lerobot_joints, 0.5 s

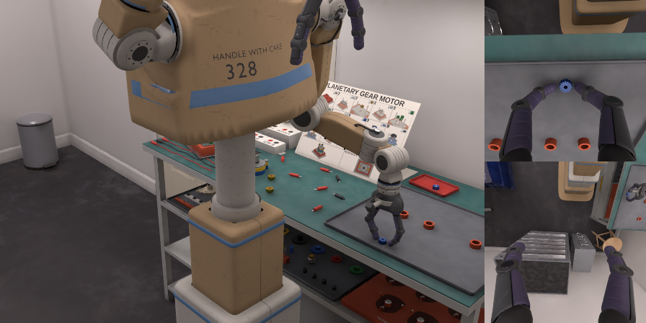R joints 154 -8 -141 68 -74 79 55, 385 -141 638, 0 0 -100, 0 100 0, 126, tips 0 -74 146, 0 74 147. L joints -15 2 17 93 -28 -77 13, 219 348 20, 0 1 -100, -100 -1 0, 29, tips 0 23 146, 0 -22 146. Torso joints 711. Base. Camera 902 -791 809, -68 62 -40, 67 74 -1
{"right_j1.pos": 153.6, "right_j2.pos": -7.9, "right_j3.pos": -141.0, "right_j4.pos": 67.6, "right_j5.pos": -74.0, "right_j6.pos": 78.9, "right_j7.pos": 54.8, "right_grip.pos": 100, "right_thumb_x.pos": 0.0, "right_thumb_y.pos": -74.4, "right_thumb_z.pos": 146.1, "right_index_x.pos": 0.0, "right_index_y.pos": 73.6, "right_index_z.pos": 146.7, "left_j1.pos": -15.4, "left_j2.pos": 2.3, "left_j3.pos": 17.0, "left_j4.pos": 93.0, "left_j5.pos": -28.4, "left_j6.pos": -77.0, "left_j7.pos": 12.6, "left_grip.pos": 23, "left_thumb_x.pos": 0.0, "left_thumb_y.pos": 22.9, "left_thumb_z.pos": 146.0, "left_index_x.pos": 0.0, "left_index_y.pos": -22.3, "left_index_z.pos": 146.5, "t1.pos": 711.0, "forward.pos": 0.0, "left.pos": 0.0, "turn_left.pos": 0.0}

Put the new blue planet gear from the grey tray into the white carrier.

{"right_j1.pos": 153.6, "right_j2.pos": -8.0, "right_j3.pos": -141.1, "right_j4.pos": 67.6, "right_j5.pos": -74.0, "right_j6.pos": 79.0, "right_j7.pos": 54.7, "right_grip.pos": 100, "right_thumb_x.pos": 0.0, "right_thumb_y.pos": -74.4, "right_thumb_z.pos": 146.1, "right_index_x.pos": 0.0, "right_index_y.pos": 73.6, "right_index_z.pos": 146.8, "left_j1.pos": -15.2, "left_j2.pos": 2.0, "left_j3.pos": 17.7, "left_j4.pos": 92.2, "left_j5.pos": -28.8, "left_j6.pos": -76.8, "left_j7.pos": 12.2, "left_grip.pos": 6, "left_thumb_x.pos": 0.0, "left_thumb_y.pos": 15.9, "left_thumb_z.pos": 146.1, "left_index_x.pos": 0.0, "left_index_y.pos": -17.3, "left_index_z.pos": 146.5, "t1.pos": 710.8, "forward.pos": 0.2, "left.pos": 0.0, "turn_left.pos": 0.0}
